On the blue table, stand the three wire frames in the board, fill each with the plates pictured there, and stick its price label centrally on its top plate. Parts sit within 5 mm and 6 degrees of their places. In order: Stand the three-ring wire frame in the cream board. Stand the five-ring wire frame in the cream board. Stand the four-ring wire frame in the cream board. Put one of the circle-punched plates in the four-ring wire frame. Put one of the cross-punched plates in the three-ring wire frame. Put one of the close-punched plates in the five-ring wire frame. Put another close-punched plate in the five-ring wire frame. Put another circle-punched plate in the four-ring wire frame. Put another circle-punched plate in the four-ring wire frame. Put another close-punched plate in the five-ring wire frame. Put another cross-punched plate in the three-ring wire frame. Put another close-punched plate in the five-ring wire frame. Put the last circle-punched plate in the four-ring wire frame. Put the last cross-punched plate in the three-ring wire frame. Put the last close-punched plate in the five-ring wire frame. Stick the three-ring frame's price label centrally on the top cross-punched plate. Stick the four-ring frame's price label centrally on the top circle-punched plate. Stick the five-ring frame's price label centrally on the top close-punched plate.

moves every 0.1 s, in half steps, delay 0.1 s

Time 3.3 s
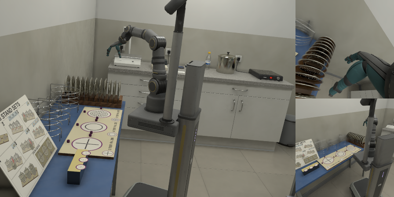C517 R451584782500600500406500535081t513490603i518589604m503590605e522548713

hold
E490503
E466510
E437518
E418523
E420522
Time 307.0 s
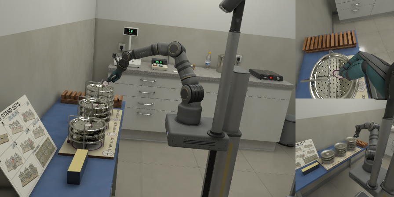C517 R451614713425562479533564569000t513534604i514543605m505538554e547551669

R500500498500500502500
hold
Rm500500501
hold
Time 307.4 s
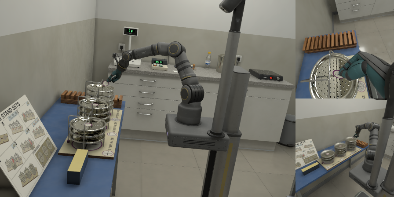C517 R451614713424562479533564569000t513534604i514544605m505537555e547551669

hold
hold
hold
R498498498
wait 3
R477512495e486516514
R457522491e473532524
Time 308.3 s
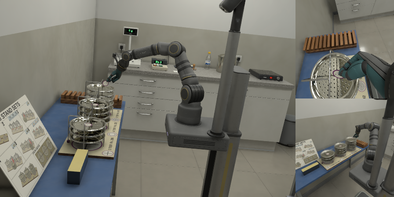C517 R450614712424562479533564569000t513534604i514544605m505537555e547550669

R448532491e468540530
R459532493e473534524
R477526497m500500501
R488518498502500500500t500502499
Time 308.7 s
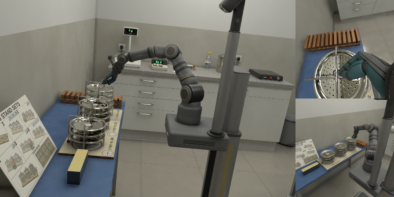C517 R443619711424562479533564569000t513534604i514544605m505537555e543556673

R496512499508500497500t500501500i500499500m500499500
R500508498515500492500t500499500i500501500m500500499
R499506496521500489500t500499500i500502500
R501506494527500488500t500498500i500502500
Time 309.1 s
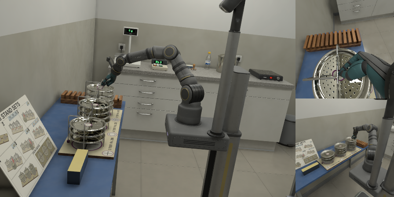C517 R443621711426564481534560572000t513533604i514544605m505537555e541557673

R499506492528500486500t500497500i499503500
R499506490532500486500t500494500i499507500m500500501
R497506490532500484500t500493500i499511499m500501503
R497506490534500483500i499511499
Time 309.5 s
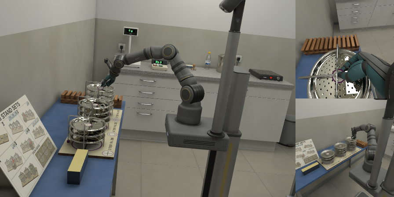C517 R443622710431572492538546580002t513529604i513549605m506537556e539555668

R495504491534500483500i499509500m500499505
R497504490532500484500t500496500i499507500
R497502492525500489500m500499503
R498502498
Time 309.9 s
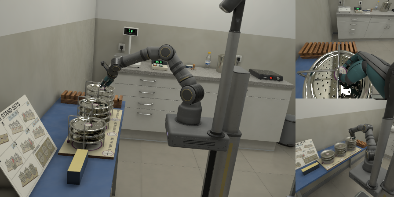C517 R442623709437578506541527587012t513524604i512559604m506537561e534555663

R496502501508490497500i500502501m500500501
R495502505506478497500i500501501
R493502505504468498500i500500501
R491502505502464500500i500499501
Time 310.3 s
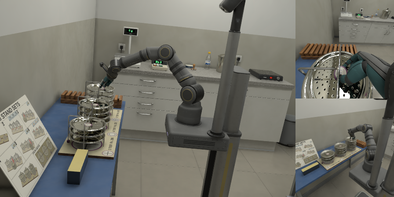C517 R442623709439579506536521591014t513522604i513560605m506537562e533555662

R492502503500474500500
Ri500499501
R498502500500494500500
hold
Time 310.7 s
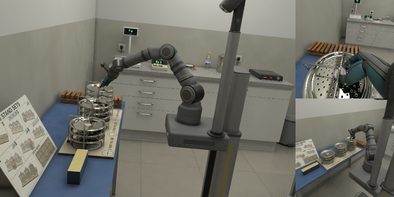C517 R441623709439579499524520595013t513522604i513558606m506537562e536554664

R498502500
Ri499500500
R498504498506500499500i499500499
R497506494518500496500
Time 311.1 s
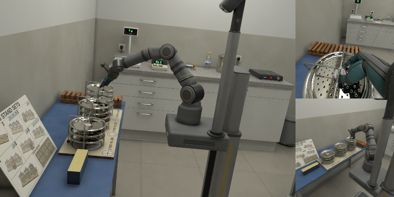C517 R441623709439579499523519595013t512522604i513557606m506537562e536554664

R497506492527500492500
R497506492533500492500
R498506496529500492500
R498504498522500495500t501504499i501496499
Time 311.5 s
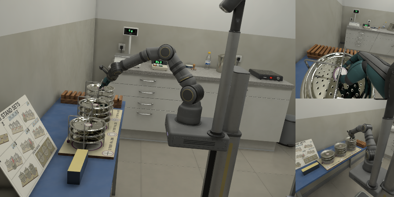C517 R441624709442580510523505597013t513522604i512557605m506537562e534554660

R500504502516500496500t500508498i502491498m500500497
R499506506512500496500t500510498i502489498
R499506506512500496500t499508498i501492498m500500498
R499508506510500497500t498503500i500499500m500500501
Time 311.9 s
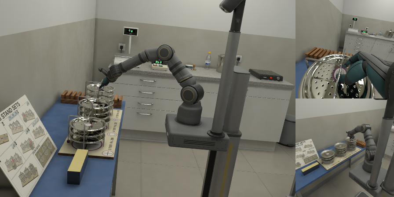C517 R441624709443580517523496597010t516523604i513554605m506537560e532554658

R499510504508500497500t497497500i500505500
Rt497495501i500507501m500500502
Rt496494501i499506501
Rm500500502
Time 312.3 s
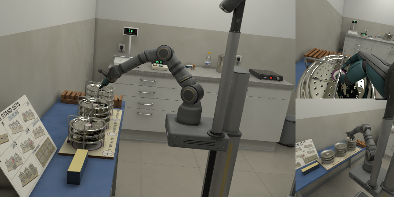C517 R441624710444580520523492597014t516521604i513559605m506537561e531555658

R498506500t496494501i500501500
Rt495494500
Rt494493500
hold
Rt494492501
R500500498t493492501
R502492498
